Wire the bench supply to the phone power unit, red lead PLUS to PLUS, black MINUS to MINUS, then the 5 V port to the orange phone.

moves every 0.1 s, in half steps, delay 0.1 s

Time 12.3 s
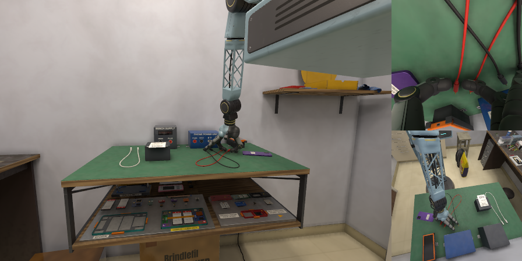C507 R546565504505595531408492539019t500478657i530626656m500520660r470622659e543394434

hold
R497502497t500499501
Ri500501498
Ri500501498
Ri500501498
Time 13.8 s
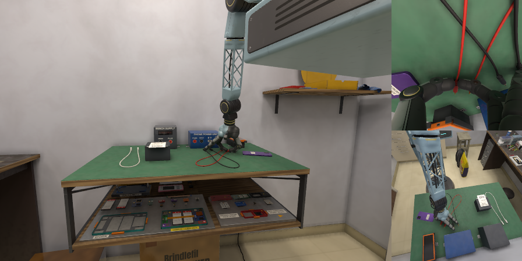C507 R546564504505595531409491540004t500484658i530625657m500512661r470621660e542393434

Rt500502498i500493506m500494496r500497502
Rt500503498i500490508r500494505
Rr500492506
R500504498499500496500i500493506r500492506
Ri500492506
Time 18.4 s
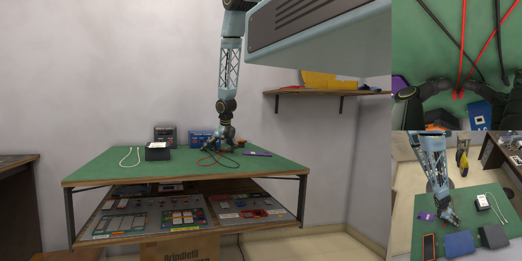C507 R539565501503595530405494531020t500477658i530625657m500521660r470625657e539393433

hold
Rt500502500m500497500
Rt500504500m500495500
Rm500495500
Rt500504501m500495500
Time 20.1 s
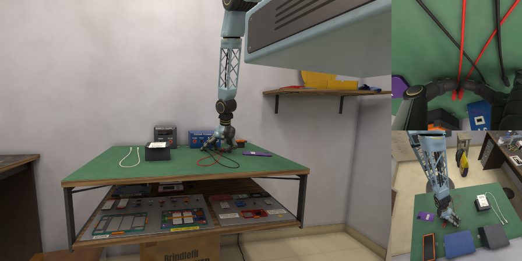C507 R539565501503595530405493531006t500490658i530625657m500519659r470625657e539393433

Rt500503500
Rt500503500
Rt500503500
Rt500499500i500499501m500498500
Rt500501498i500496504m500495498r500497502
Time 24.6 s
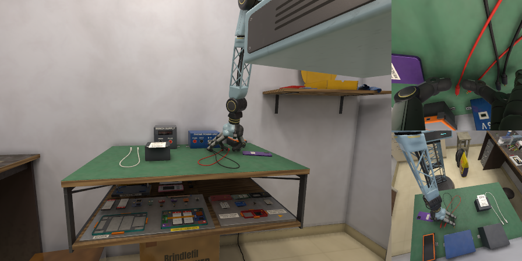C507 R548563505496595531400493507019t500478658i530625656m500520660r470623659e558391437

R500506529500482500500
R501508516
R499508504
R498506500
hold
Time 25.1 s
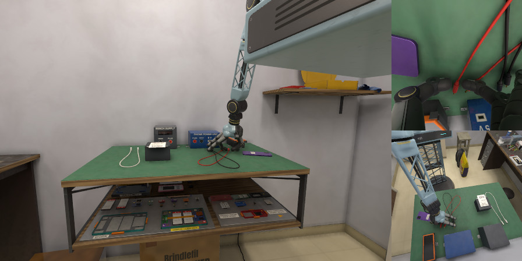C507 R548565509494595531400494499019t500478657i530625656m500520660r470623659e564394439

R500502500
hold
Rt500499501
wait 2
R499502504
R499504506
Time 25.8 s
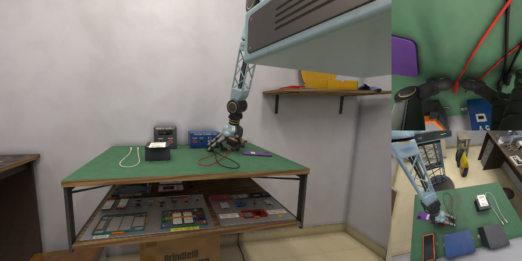C507 R548565509494595531400494499019t500478657i530625656m500520660r470623659e564394440

R499504506
hold
Rt500498501
Rt500498502
Rt500502501m500497500r500502498
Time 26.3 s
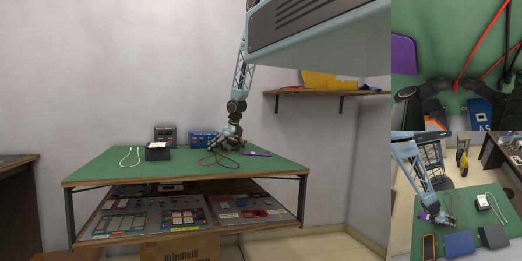C507 R548565510494595531400493499019t500478657i530625656m500520660r470623659e564395440

Rt500504501m500495500
Rt500504500
Rt500504500m500495500
Rt500504500m500495500
hold
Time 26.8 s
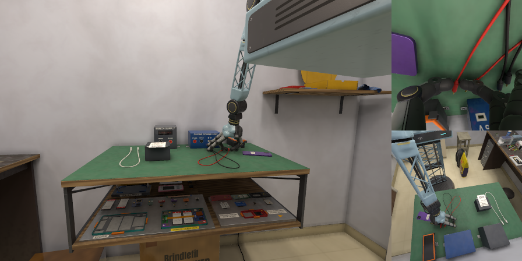C507 R548565510493595531400493499009t500482658i530625656m500514660r470622660e565395440

Rt500504500m500495500
Rt500504500m500495500
Rt500499500m500499500
Rt500500499i500497503m500497498r500501499
Rt500501498i500493506m500496497r500497502
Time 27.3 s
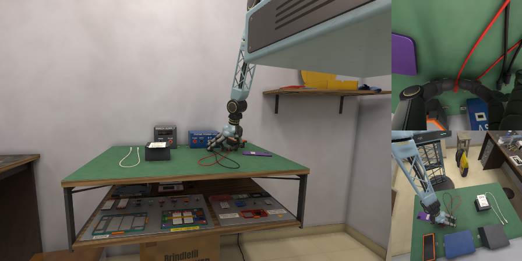C507 R548565510493595531400493499004t500484658i530625657m500512660r470622660e565394440

Rr500494505
R502504500t500503498i500492506m500495498r500494505
Ri500492506r500496503
Ri500492506
Ri500492506r500498501
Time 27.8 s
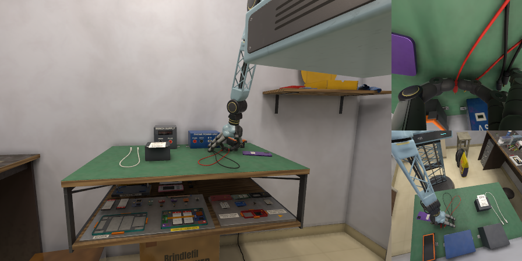C507 R548565510493595531400493499004t500484658i530617664m500512660r470612667e565394440

Rr500498501
R502504500500500498500i500492505r500497502
R504502501t500504498i500492505m500494497r500496503
R504494499t500507496i500492505m500490494r500496502
R502482498t500510495i500492505m500486492
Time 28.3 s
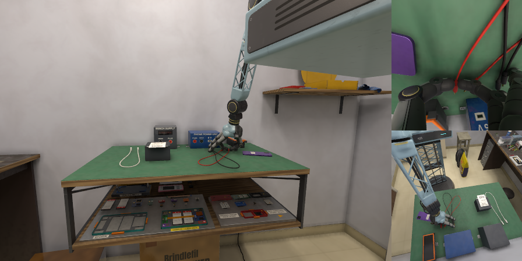C507 R548564510492595531400492499004t500484658i530613666m500511660r470608670e566394440

R497468497i500492505r500498501
R486454497500498498500i500492505m500485492r500494503
R470444489i500492505r500492504
R452440484498496500500t500510494i500492504r500494503
R429440479498494500500i500493504m500485491r500494503
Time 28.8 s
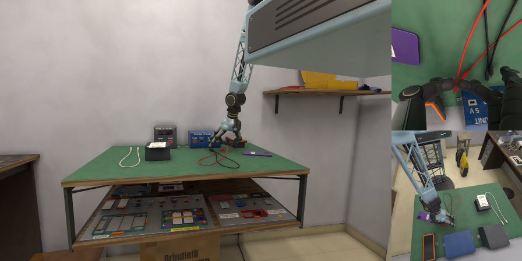C507 R542552508492595531400493497004t500484658i530601674m500511660r470600674e563384435

R414446480498492500500
R400460481498492500500i500496502r500496502
R393476483498490500500
R390484487498490500500
R390488487498490500500
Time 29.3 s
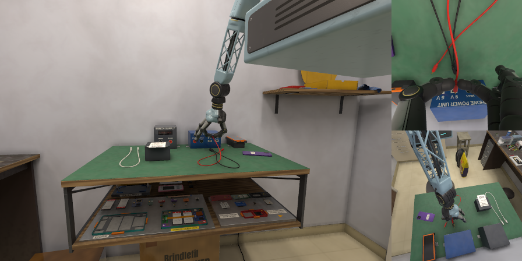C507 R517543504491595529401493489004t500484658i530595676m500511660r470595676e551378429

R390490487498490500500
R390492487498490500500
R390496491498492502500
R389502493498494502500
R391512495500494500500
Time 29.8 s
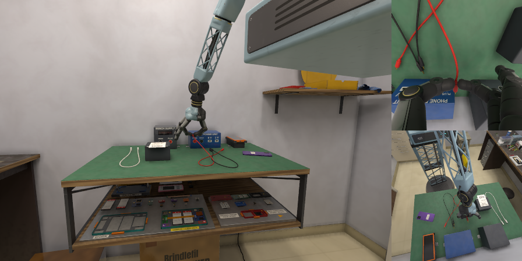C507 R488542501489596526402493482004t500484658i530595677m500511660r470595676e538383427

R392520497
R410538499
R432548502500498502500
R463548500
R485534501
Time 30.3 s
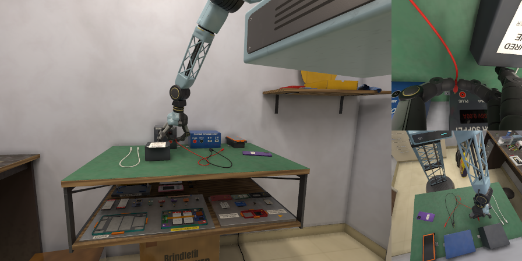C507 R467551501488596525402493480004t500484658i530595676m500511660r470595676e525396427

R496522499
R498514500
R500510498
hold
hold
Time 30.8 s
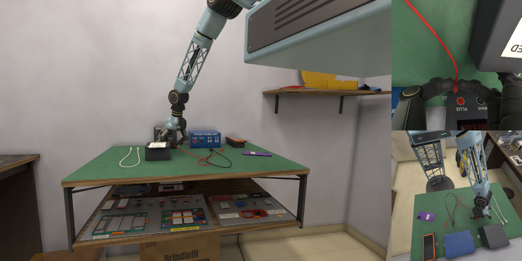C507 R467554501487596525402492480004t500484658i530595676m500511660r470595676e525399428

Ri500508496r500508496
Ri500510495r500510495
hold
Ri500509495r500509494
Ri500509494r500509494
Ri500509494r500509494
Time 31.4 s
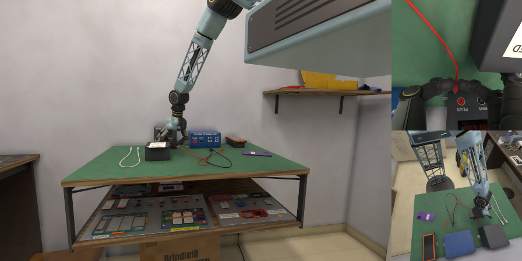C507 R467555501487596525402492480004t500484658i530603673m500511660r470607670e525399428

Ri500509494r500509494
Ri500509494r500509494
hold
hold
R492496500
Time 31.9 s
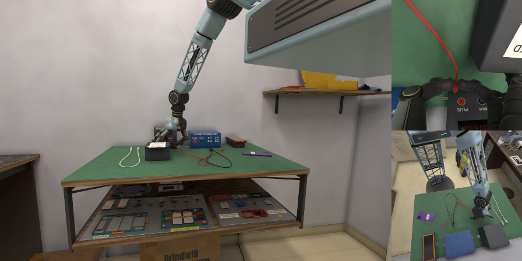C507 R467555501488596525402493481004t500484658i530611668m500511660r470620661e525399428

R483492504502500498500
R475488511504500499500i500509493r500503497
R472488516504502501500i500509493
R482494519504502501500i500508494r500503497
R490500518
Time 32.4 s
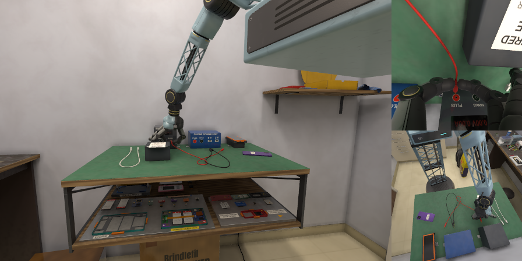C507 R462553503488596527402493481004t500484658i530619661m500511660r470620661e522400427

R495504515i500503497r500503497
R497506514i500503498
R497504512
R497500514
R497498514
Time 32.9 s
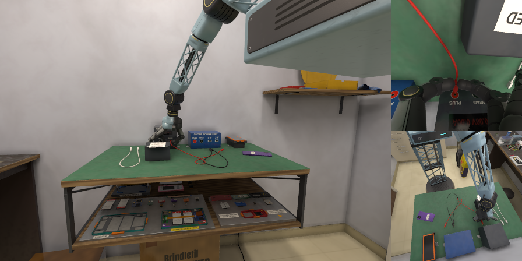C507 R461554507488595528402493481004t500484658i530626656m500511660r470619662e521404428

R499500514
R497498516
R497498516
R497498516
R497500512
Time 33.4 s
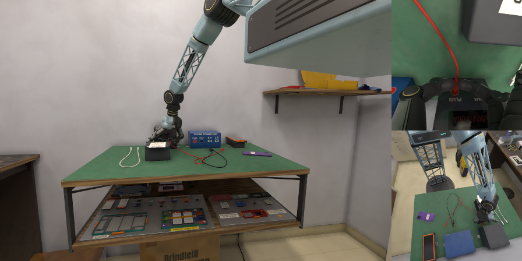C507 R460553511488595528402493482004t500484658i530626656m500511660r470618662e522407429

hold
Rr500504497
hold
hold
R499500504r500505495
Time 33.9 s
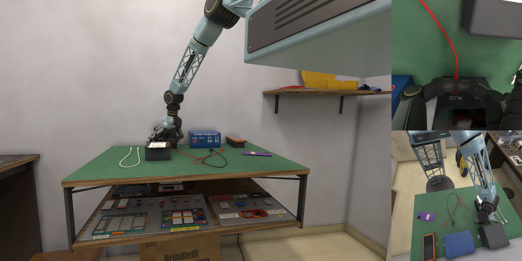C507 R460553512488595528402493481000t500488656i530626656m500506657r470621660e522407430

R498498508
R498498510r500504496
R496498509
R496498509
R496498509
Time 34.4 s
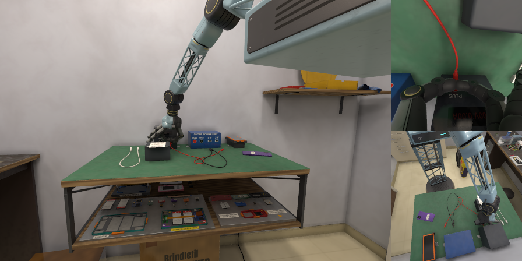C507 R459553514488595528402493481000t500488656i530626656m500506657r470626656e523409430

hold
Rr500500501
Rr500498502
hold
Rr500496504
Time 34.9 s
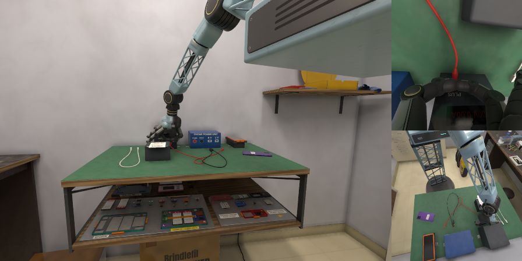C507 R458553515488595529402493480000t500488656i530626656m500506657r470627655e523409430

Rr500502498
Rr500505495
hold
Rr500505495
Rt500498502i500499501m500506504r500496504
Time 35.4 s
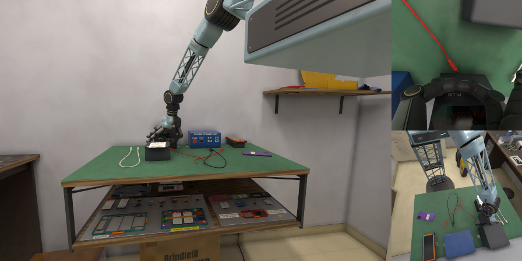C507 R459553515488595529402494480000t500488656i530626656m500506657r470629653e523409430

R501498494t500493502m500511504r500494506
R506500483498502500500t500490502m500514503r500493507
R513510476498492500500t500490501m500512501r500494505
R520520474500478500500m500507500r500498501
R526530483502470500500t500497500r500501499
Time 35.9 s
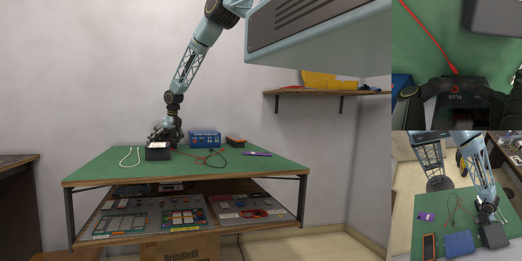C507 R460554512487595528403494476017t500479658i530625657m500520660r470622659e525407431

R526536493502468502500
R517538497500478502500m500499500
R510534502500490502500m500499500
R500524500500496500500
R500516500
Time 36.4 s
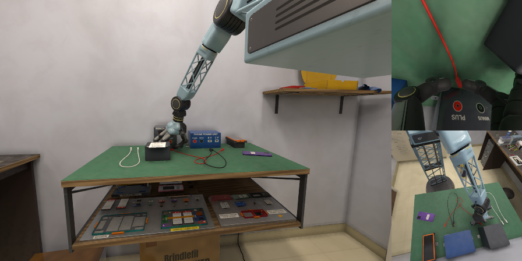C507 R464563510481595525409493458020t500477658i530625657m500521660r470625657e532413435

R500508502500500500500
R502508500
hold
hold
Rt500501500m500499500
Rt500504500m500495500
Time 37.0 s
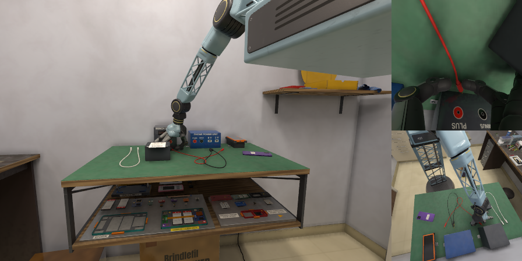C507 R464565510481595525410493458020t500477658i530625657m500520660r470625657e532414436

hold
Rt500504500m500495500
Rt500503501m500495500
Rt500503501m500495500
Rt500503501m500495500
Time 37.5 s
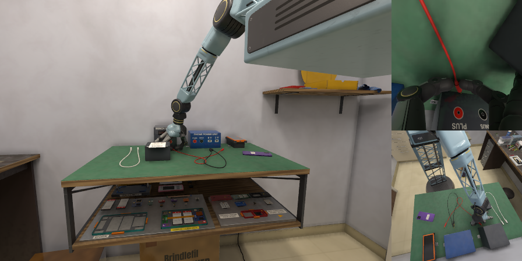C507 R465565510481595525410493458008t500482658i530625657m500513660r470625657e532414436

Rt500504500m500495500
Rt500504500m500495500
Rt500500499i500499501m500497498
Rt500501498i500495504m500494496r500495504
Ri500493506r500493506
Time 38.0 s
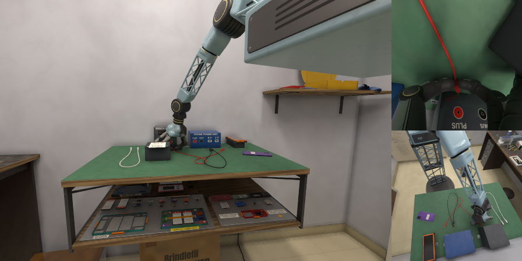C507 R464565510481595525410493458004t500484658i530625657m500511661r470625657e532414436

Rt500503499i500493506m500493496r500493506
Ri500492506r500492506
Ri500492506r500492506
Ri500492506r500492506
Ri500492506r500492505
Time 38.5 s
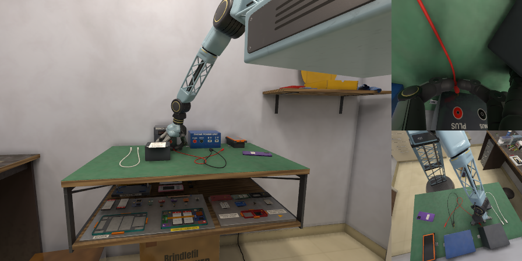C507 R464565510481595525410493458004t500483658i530617663m500511661r470612667e532414436

Rt500505498m500492495
R502498498500504498500t500509496m500485491r500498501
R503490495500508498500t500515492m500477484r500496502
R502480490500512498500t500516490i500492506m500476482r500494503
R501474486498516498500t500516491i500492505m500477484r500493504
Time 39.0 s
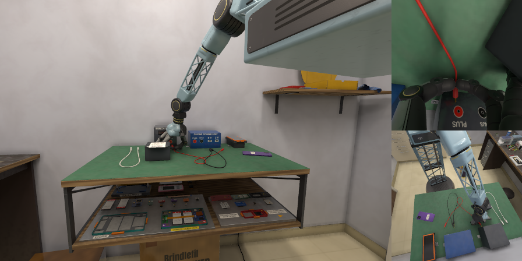C507 R465563509482595525408493462000t500486657i530611668m500507659r470604672e530411434

R500466480498522500500t500514492m500478485r500492504
R502466474496526499500r500493503
R499468475497524497500t500515491i500495502m500475483
R500478480498516498500i500494503
R501488486498510498500i500494503m500475482
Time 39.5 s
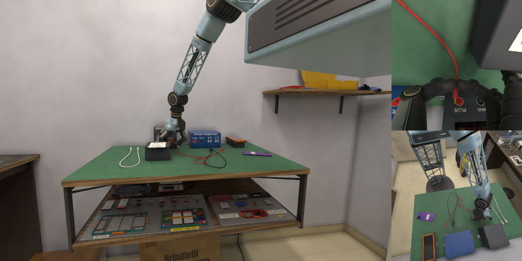C507 R465555503488596526402493481000t500487657i530602673m500507660r470595676e523401428

R500494490i500493503m500476483r500499501
R501496496t500512493i500493503m500481487r500497502
R500498498t500509495i500493503m500486491r500495502
Rt500508496m500487492r500497501
Ri500498501r500500499
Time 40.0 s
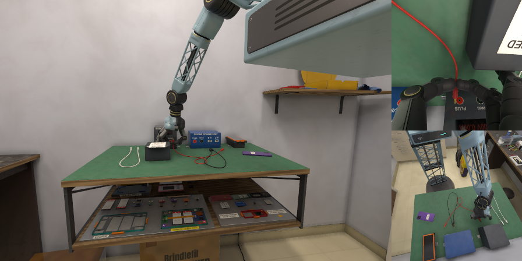C507 R465554502489596526402493483000t500486658i530594677m500507660r470591678e522400427

Ri500505498r500505498
Ri500515492r500515492
R500500500i500515492r500515492
Ri500515491r500515491
Ri500515490r500515491
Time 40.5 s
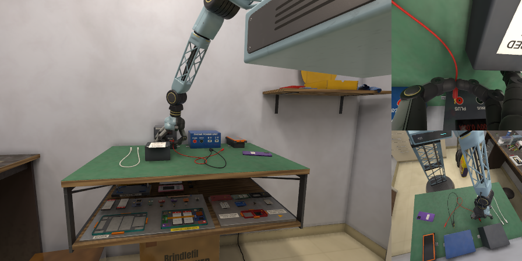C507 R465554502489596526402494483000t500486658i530607669m500507661r470606670e522400427

Ri500514490r500513491
Ri500512491r500510493
Ri500509493r500508494
Ri500506495
hold
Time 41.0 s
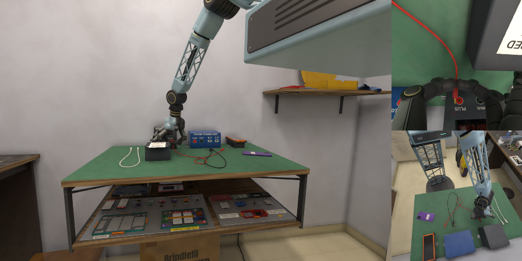C507 R465554502489596526402494483000t500486658i530625657m500507661r470621659e522400427

hold
R498500502494500499500
R495498503486500497500
R494496507480498498500
R490496508474498497500
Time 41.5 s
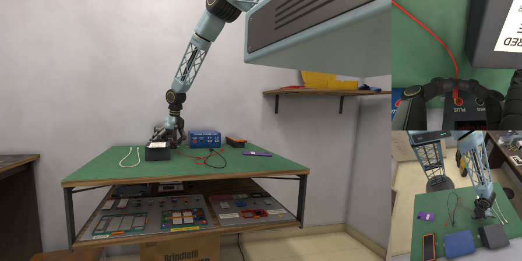C507 R464554502490598518402494483000t500486658i530624658m500507661r470623658e526403431

R490496508470498496500
R490496508472498496500
R492496507478498497500
R495496503484498497500
R496498501488498497500
